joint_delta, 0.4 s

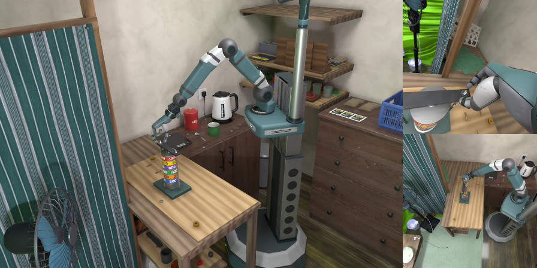R joints -9 31 106 3 20, 652 120 276, 4 22 -98, 99 -12 2, 16, tips 15 26 124, 16 69 126, 7 44 65. Torso joints 792. Base. Camera 659 1692 1116, -13 -88 -46, -98 17 -5

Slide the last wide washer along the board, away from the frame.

R500481497522500502t500498500i500501500m500499509 B500500500
